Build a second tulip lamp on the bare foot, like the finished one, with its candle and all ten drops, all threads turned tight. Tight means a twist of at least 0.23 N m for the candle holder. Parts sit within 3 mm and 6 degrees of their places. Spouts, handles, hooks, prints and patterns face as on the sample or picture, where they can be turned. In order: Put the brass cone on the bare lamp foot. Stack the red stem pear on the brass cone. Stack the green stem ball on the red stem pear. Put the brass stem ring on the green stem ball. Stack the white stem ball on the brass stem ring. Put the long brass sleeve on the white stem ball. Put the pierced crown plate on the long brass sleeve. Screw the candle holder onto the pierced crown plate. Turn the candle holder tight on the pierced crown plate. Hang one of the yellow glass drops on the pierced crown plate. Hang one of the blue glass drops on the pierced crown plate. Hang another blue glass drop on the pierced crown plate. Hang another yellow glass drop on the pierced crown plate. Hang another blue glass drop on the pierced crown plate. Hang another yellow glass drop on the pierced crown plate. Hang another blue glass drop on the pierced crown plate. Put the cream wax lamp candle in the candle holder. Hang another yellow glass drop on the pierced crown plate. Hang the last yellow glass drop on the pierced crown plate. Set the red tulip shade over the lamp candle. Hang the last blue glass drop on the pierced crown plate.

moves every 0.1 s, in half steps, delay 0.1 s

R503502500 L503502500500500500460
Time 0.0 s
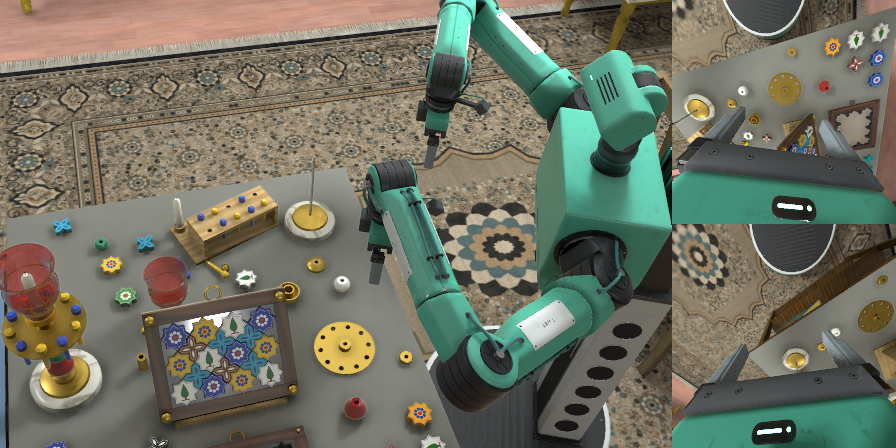C548 R573791571501600500485501401110e596751661 L540789486501600500485500401110e572747400

R508502509 L501506504499506499460
R518502524 L500516511499514496471
R531502543 L498526521499524493500
R542502560 L497532528499532490500
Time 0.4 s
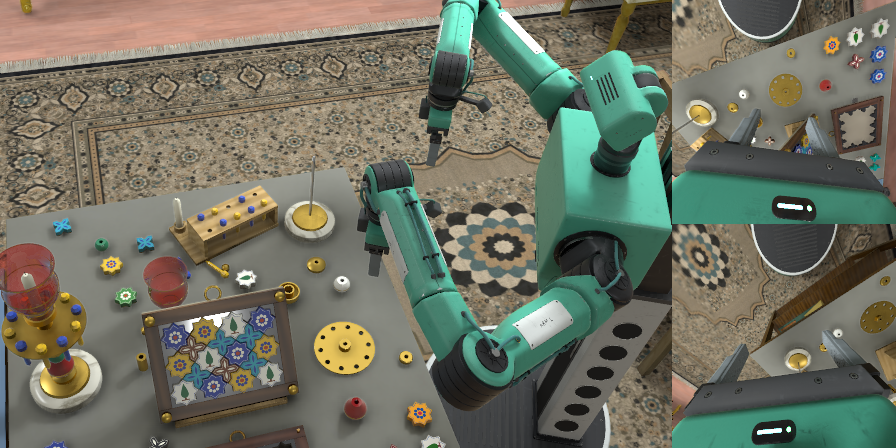C548 R576791576501600500485501401110e601752665 L540792488504600499476500403068e570749402

R549502570 L497536531496536490500
R552502573e583518559 L498536530494536489500
R543502561e574514547 L497536528494536489500
R533502546500500500500 L495538527493536490500
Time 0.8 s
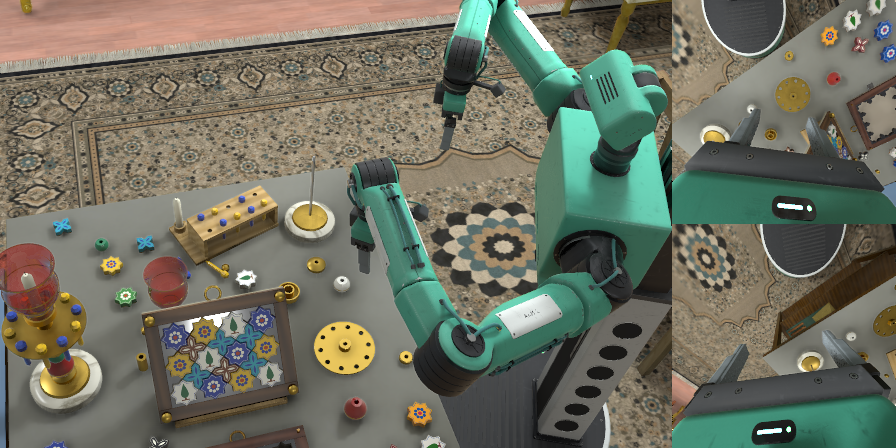C548 R586792591500600500485500401110e617756676 L539799495512599494451500413068e562752410

R520502526 L493538524492536491500
L494538523493536490500
R503500500 L496536524494536491500e473506546
L494536525493536493500e474504548
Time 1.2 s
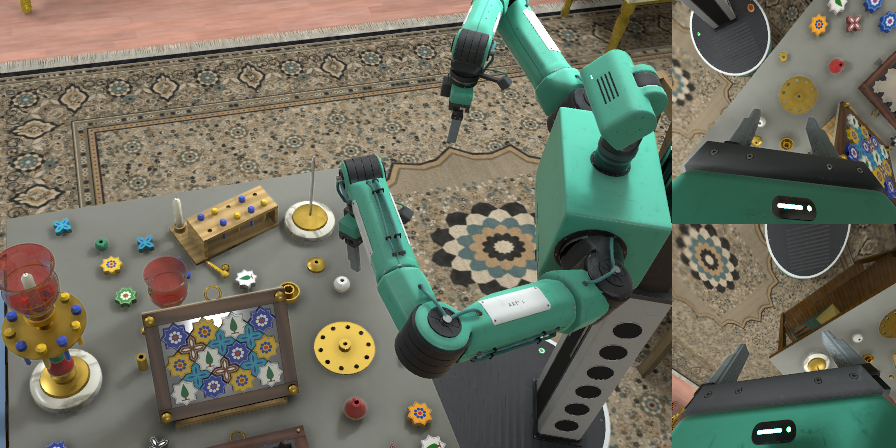C548 R588791594500600500485500401110e622758679 L537808501516597484427501432068e556754420

L494536525490536493500
L494538525489536494500
L493536524490536496500e480494554
L493536524490536496500e485476556
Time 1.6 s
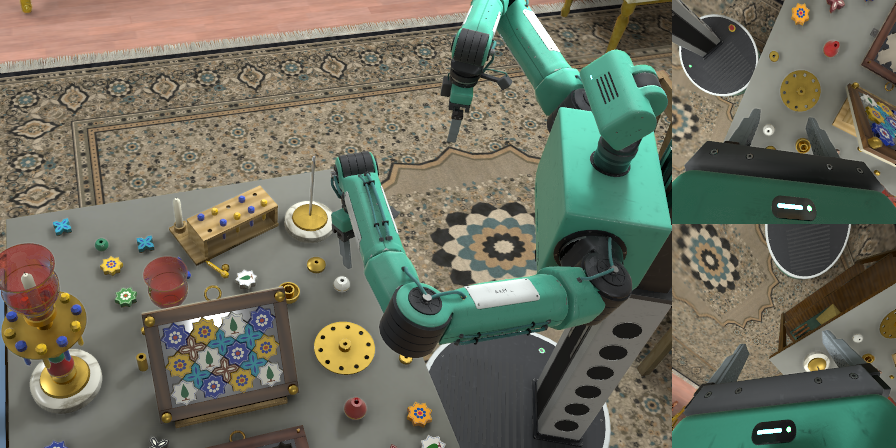C548 R589791594500600500485500401110e622758679 L535815506515595473412500452068e551755431

L493534524490534496500
L491534525489536497500
L490538524489536497500
L490536524489536497500e489488561
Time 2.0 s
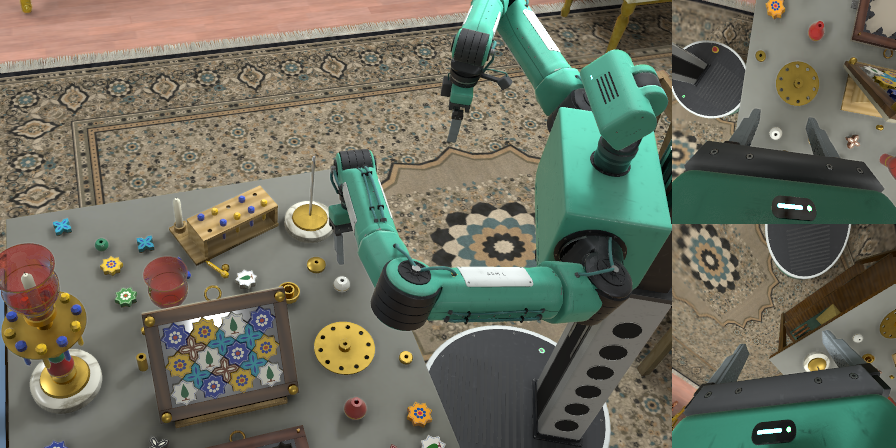C548 R589791594500600500485500401110e622758679 L533822512509592462403500476068e547756443

L490536524487536498500e494476562
L490534524489536500500e492492561
L490536527489536500500e491508554
L488536525489536503500e492510552
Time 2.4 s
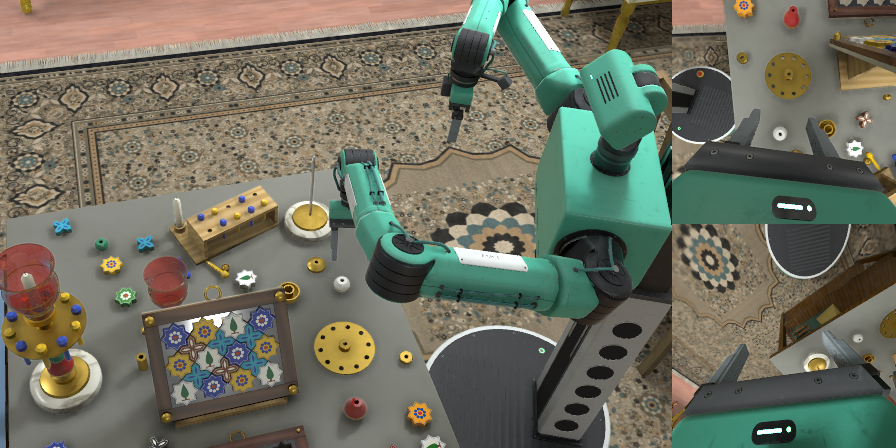C548 R589791594500600500485500401110e622758679 L531830518499588453400501503068e545754456

L488536525489536503500e494510551
L488536525489536503500e495512549
L487536527489536503500e498508549
L487536527489536506500e498512547
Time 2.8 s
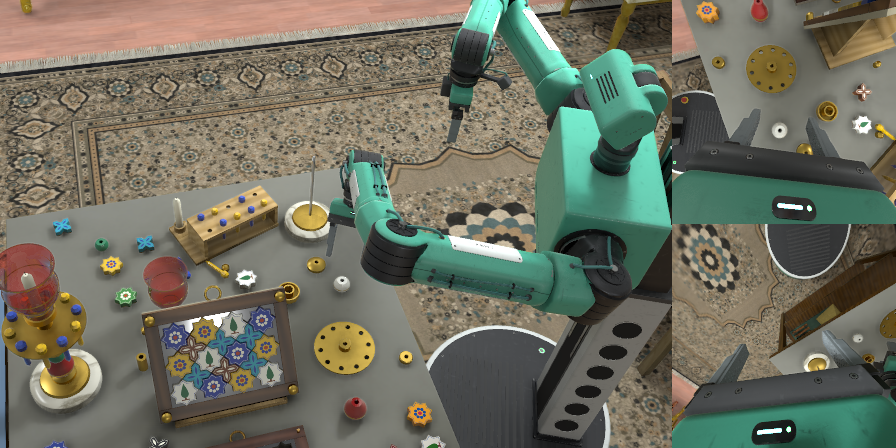C548 R589791594500600500485500401110e622758679 L528837524484584447405501530068e544757467

L487534527490536507500e500510542
L487534527491536506500e501508541
L487536530490538507500
L487536530490536507500
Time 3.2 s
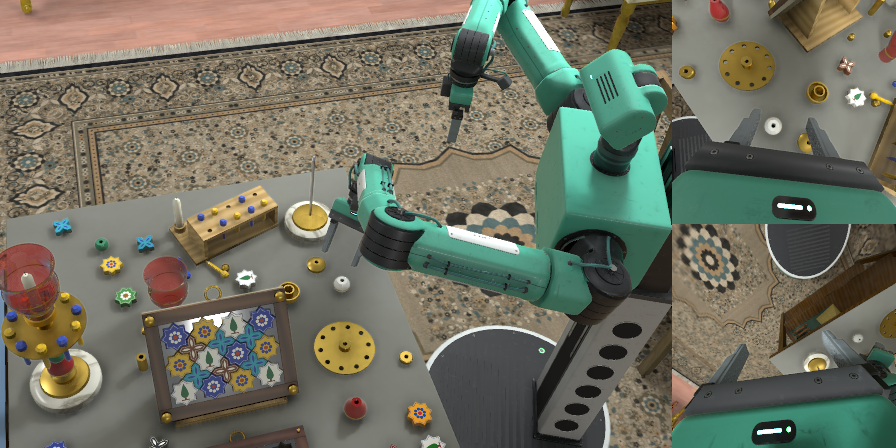C548 R589791594500600500485500401110e622758679 L525845530466578448416500555068e544759476

L487534530490536507500e500524531
L487534530491536508500
L487536530493536510500
L487534532493538510500
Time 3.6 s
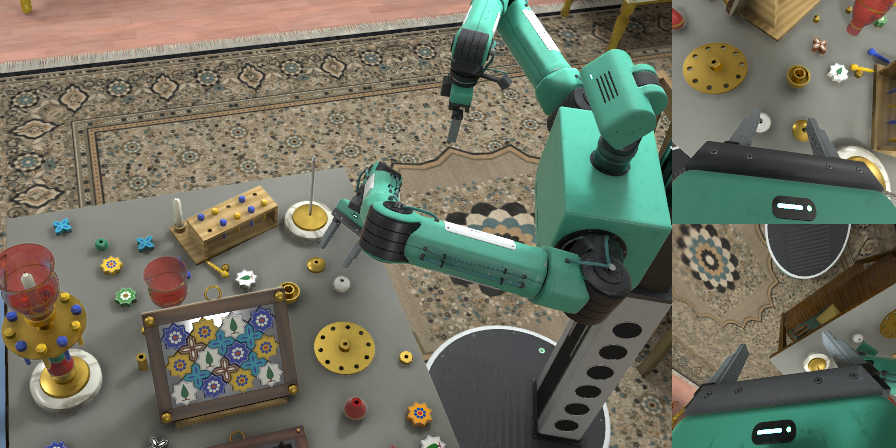C548 R589791594500600500485500401110e622758679 L521852537448572454434500575068e544764483

L487534532493536510500
L488536531493536510500
L490532530496532510500
L493524524499528507500
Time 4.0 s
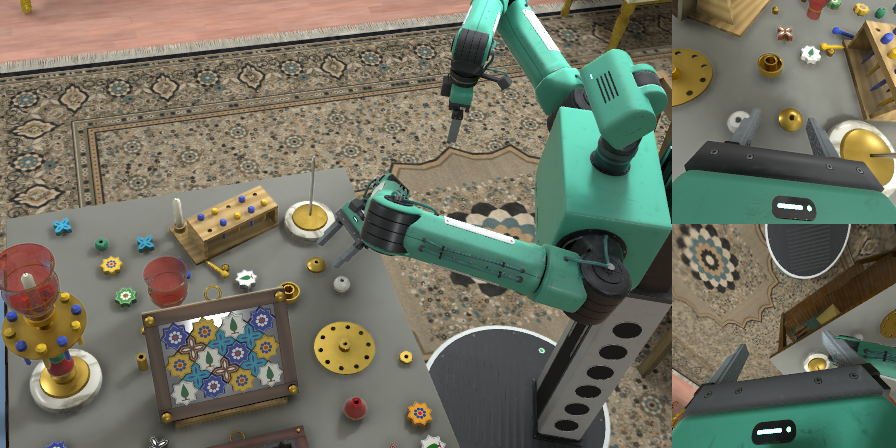C548 R589791594500600500485500401110e622758679 L519859544433566466456501590068e545767489

L494516514499518504500
L499508504
hold
L501500499501500501500
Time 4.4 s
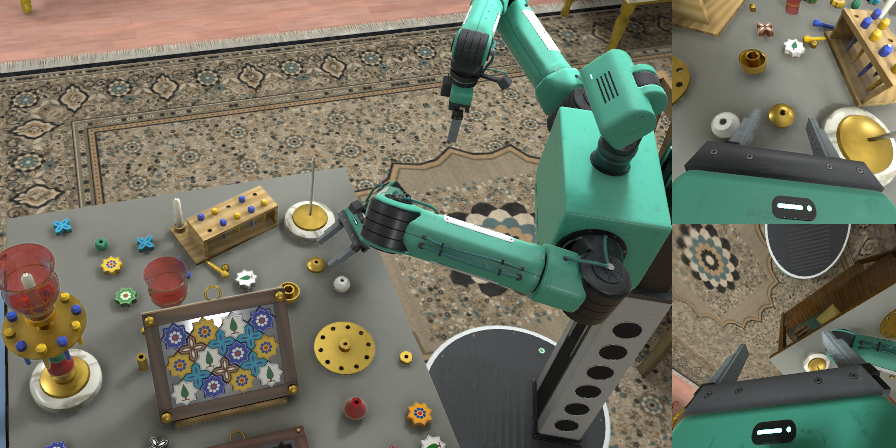C548 R589791594500600500485500401110e622757679 L518861546429564471463501593068e546768491

hold
L503502497
hold
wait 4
R503502494
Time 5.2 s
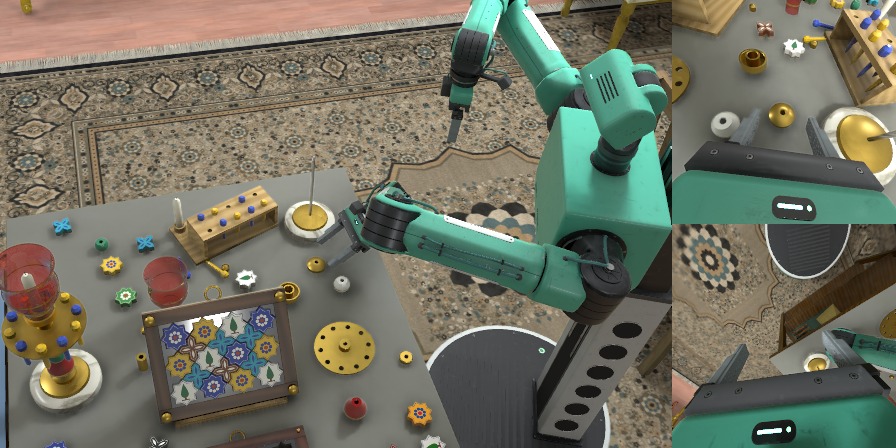C548 R589791594500600500485500401110e622758679 L518861546429564472463500593068e546768491

L501502496
hold
L503500497
hold
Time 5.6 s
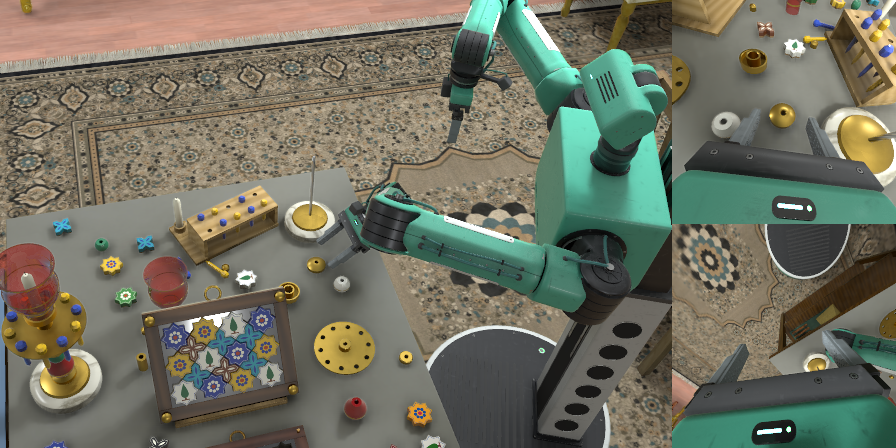C548 R589792594500600500485500401110e621757679 L518862546429564472463500593068e546768490

L500502497
L490510493
L480518488
L475524486e493524479
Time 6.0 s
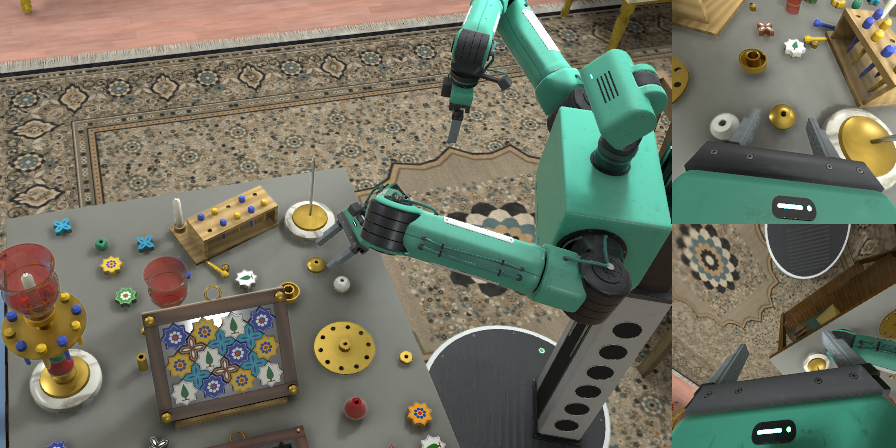C548 R589792594500600500485500401110e621757679 L516863545429564472463500593068e545769490

L476526487500500500492e492534474
L486526491e495530483
L493520496
R504502499 L500512497
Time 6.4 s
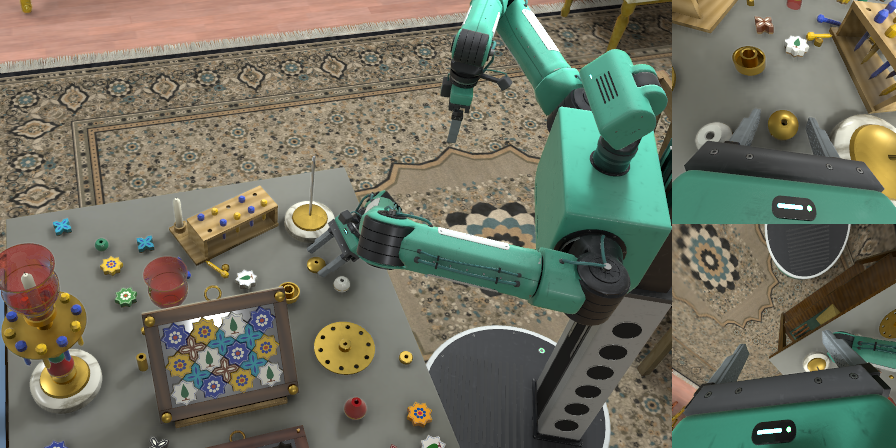C548 R589792594500600500485500401110e621757679 L512869543429564471463500593068e544776487

hold
hold
L501502499500500500492
hold
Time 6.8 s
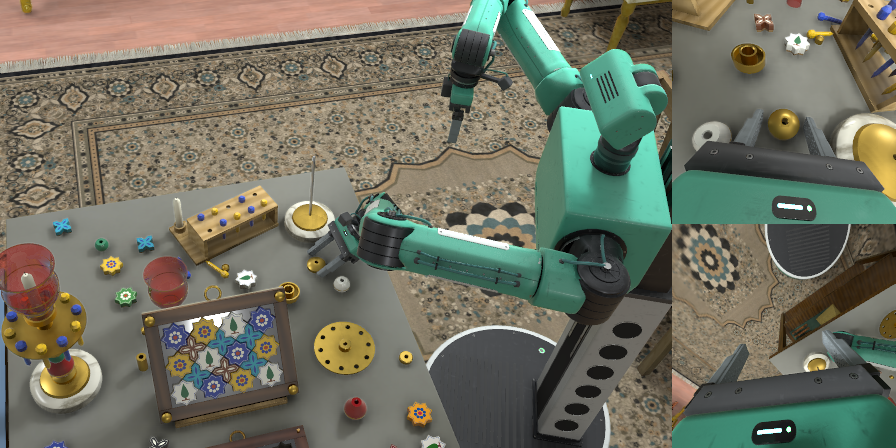C548 R589792594500600500485500401110e621757679 L512869543429564471463500593052e544776487

L501500499500500500492
hold
L501500499501500501492
hold
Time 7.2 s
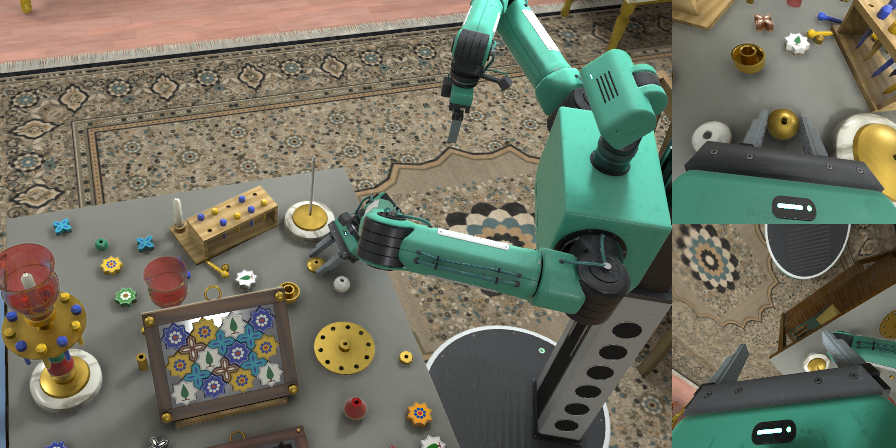C548 R589792594500600500485500401110e621757679 L512869543429564472463500593046e544776487

L503498497500500500492
L503488497
L501474499
L503458503500504500500
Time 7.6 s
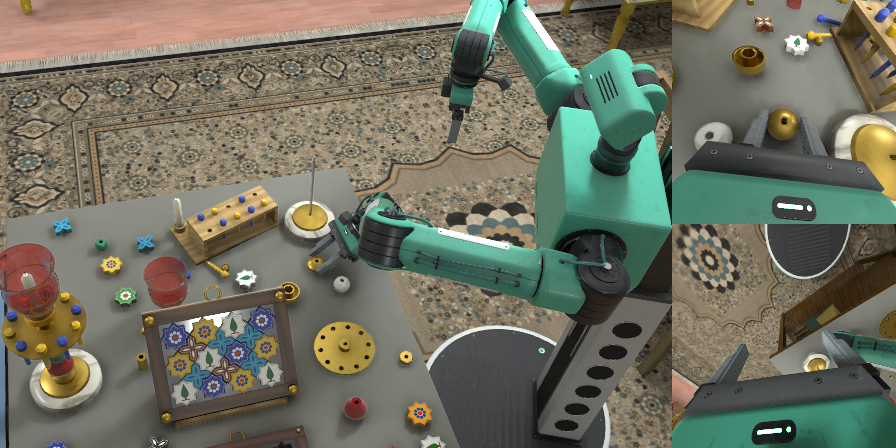C548 R589792594500600500485500401110e621757679 L512866543429564472463500593046e544774486

L504442510500510500500
L510424524500520500500
L514414537500530500500e509424489
L517410543500536500500
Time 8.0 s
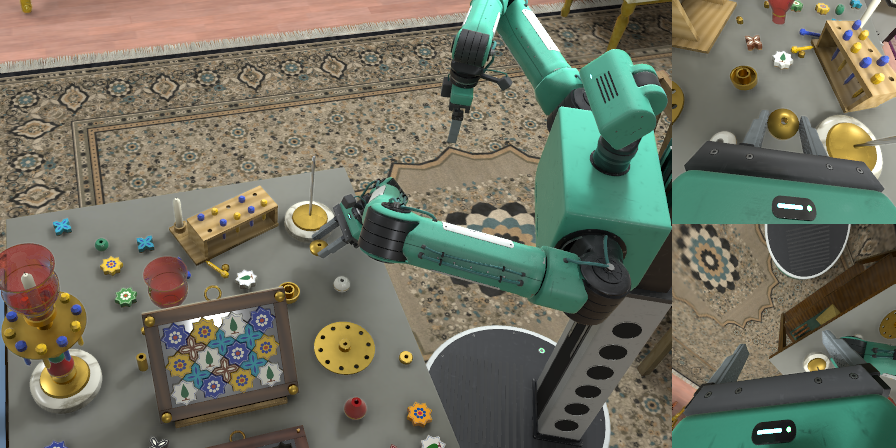C548 R589792594501600500485500401110e621758679 L514851549426564482477500597046e545762483

L518408547500536500500
L516408545500536500500
L516408545500536500500
L518408544500538500500e519434473
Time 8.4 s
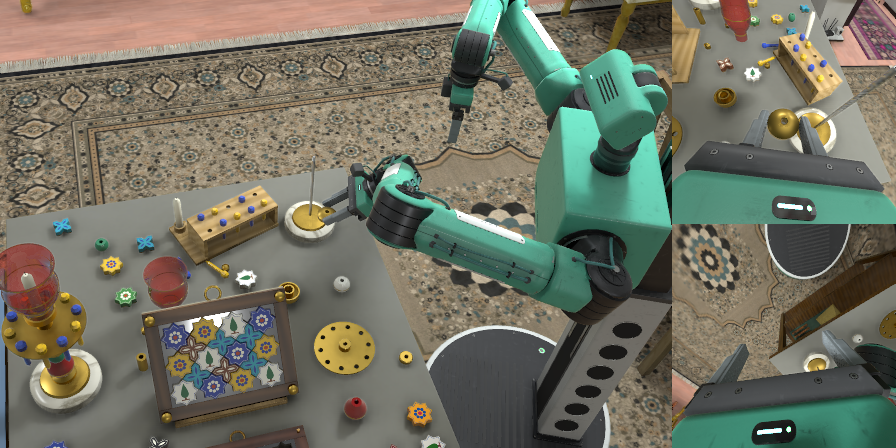C548 R589792594500600500485500401110e621758679 L517828560424565506508500600046e548747479

L519408545500538500500e520436472
L519410545500536500500e520444472
L519412543501534501500e520450475
L515432533501528501500
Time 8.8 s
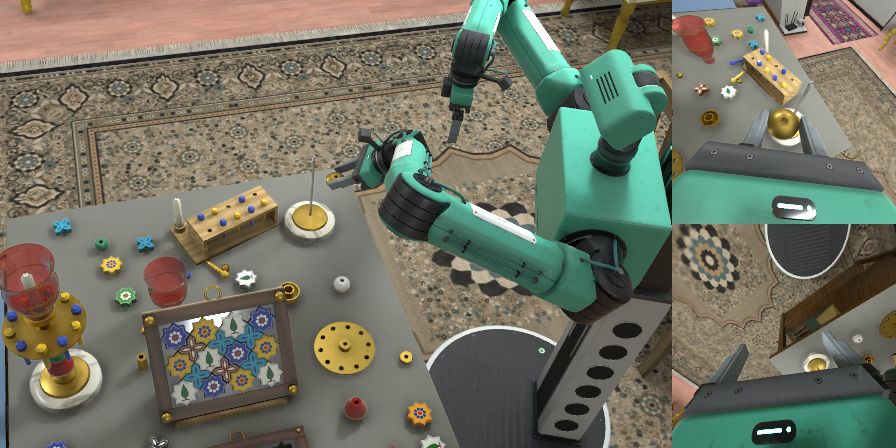C548 R589792594500600500485500401110e621758679 L521811569427564523530500595046e552735473

L511450523500520500500
L506476511501510499500
L501492501
hold
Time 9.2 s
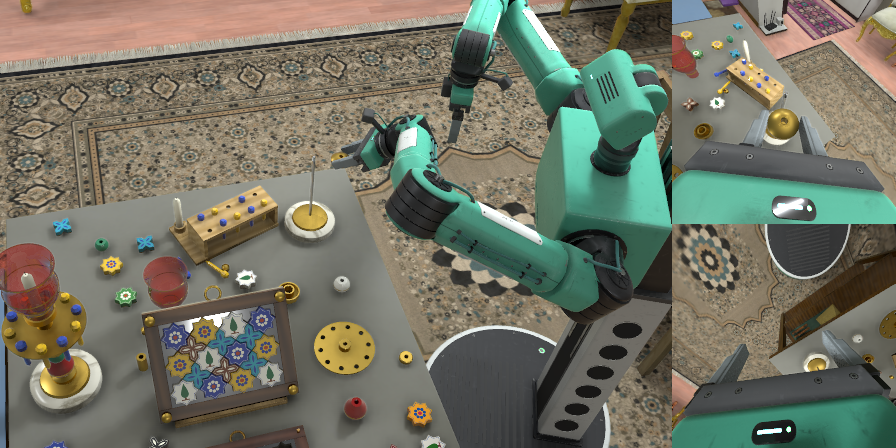C548 R589792594500600500485500401110e621758679 L522804573430565530539500592046e553732471

L503500497
hold
hold
hold
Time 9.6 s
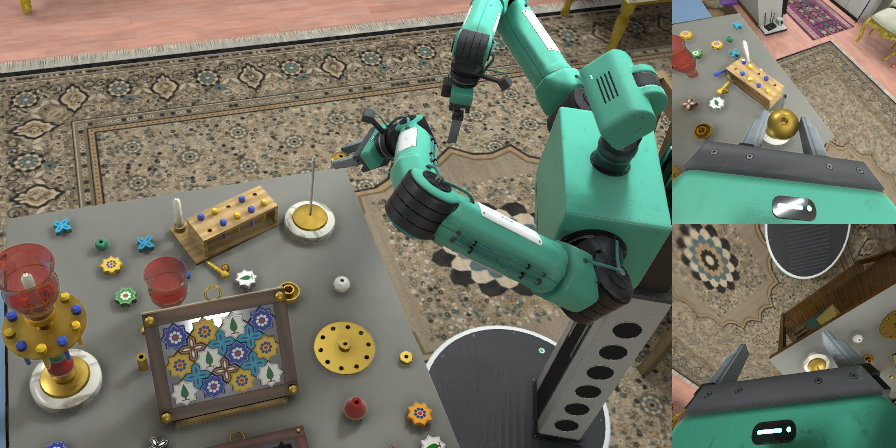C548 R589792594500600500485500401110e621758679 L522804573430564530539500592046e553732471

L483502505
L466502514
L452502519
L449502519
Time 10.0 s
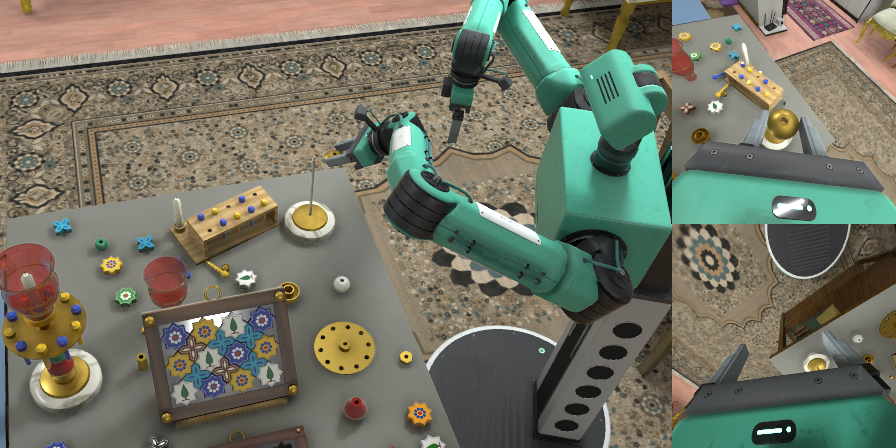C548 R589792594500600500485500401110e621758679 L515804576430565530539500592046e552734473

L453502518
L460502517500502503500
L477508508
L494518500
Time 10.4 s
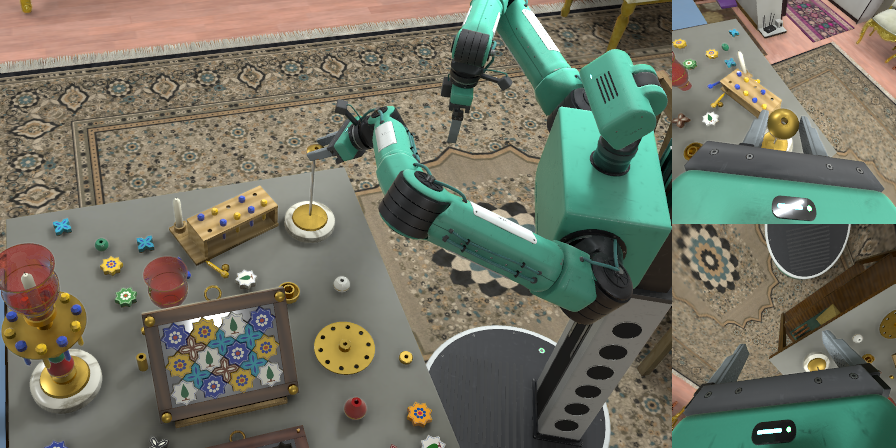C548 R589792594500600500485500401110e621758679 L506806579430564530540500592046e551737475

L503522497
L503526497e497508506
L501540499e494516508
L501562499e490530513
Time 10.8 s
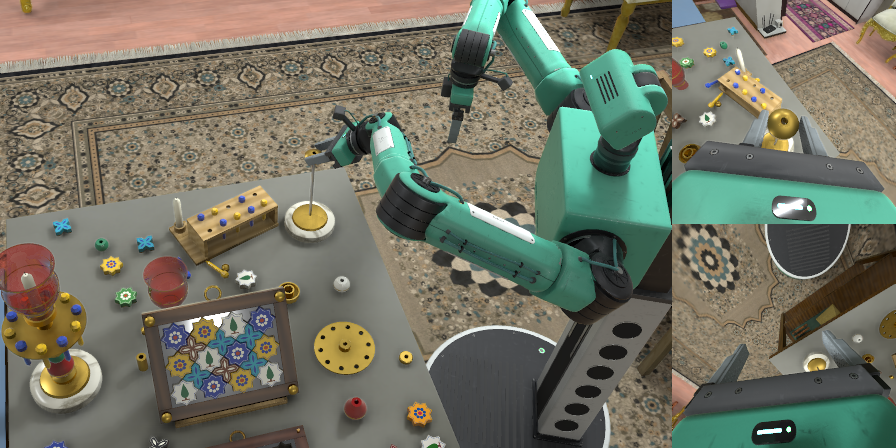C548 R589792594500600500485500401110e621757679 L506811579429564530540500592046e550740477

L501582499
L501592499
L503598497
L503598497
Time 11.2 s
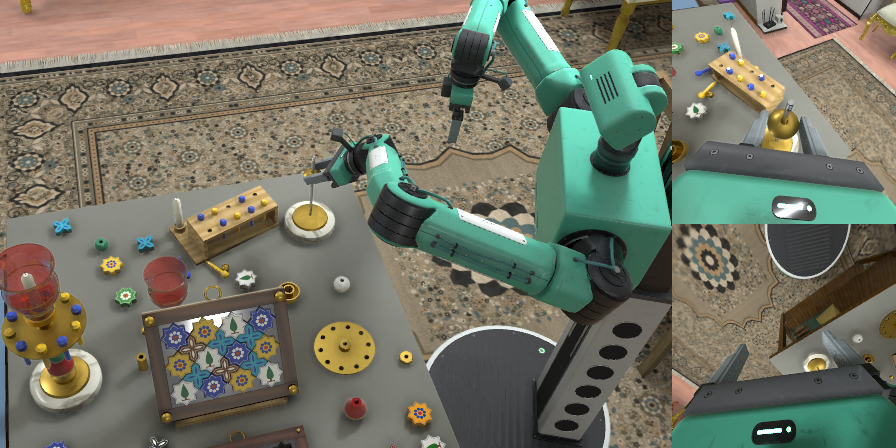C548 R589792594500600500485500401110e621758679 L506830579429564530540500592046e546752480

L500598497
L500596497e491562520
L503590497e494556517
L501578499e497548514
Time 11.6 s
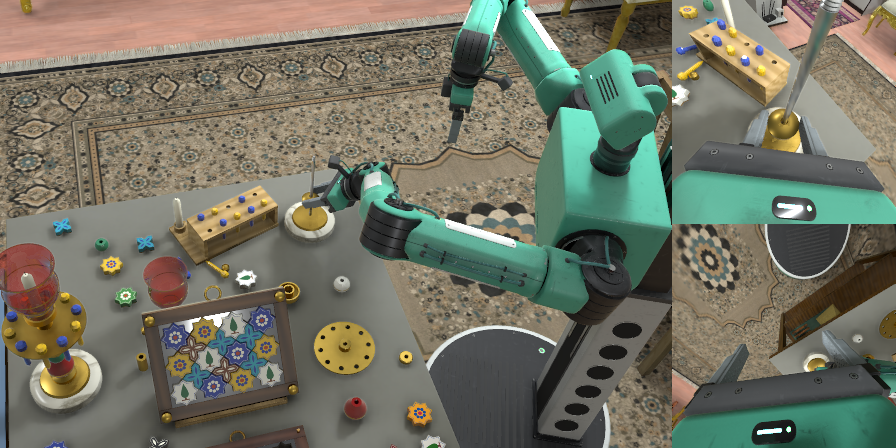C548 R589792594500600500485500401110e621757679 L506851579429564530540500592046e544766484

L501560499
L501538499500500500513
L501516499
L501504496
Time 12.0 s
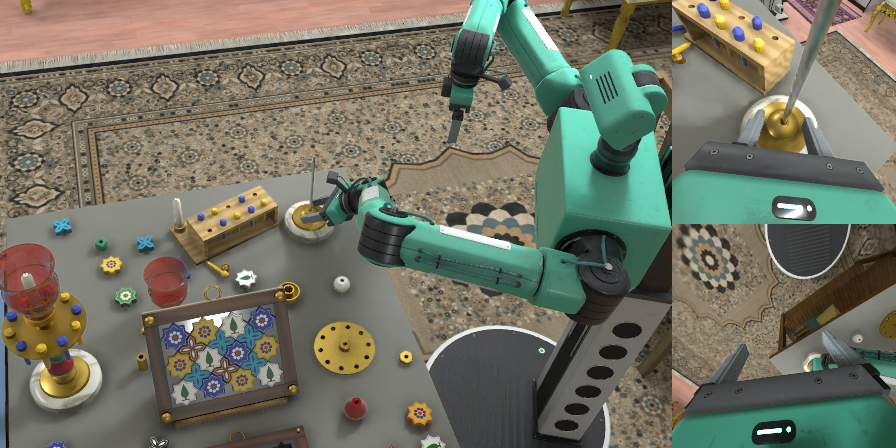C548 R589792594500600500485500401110e621758679 L506860579429564530540500592059e544772486

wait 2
L501500499
hold
L503498497
L509494494
L514488492
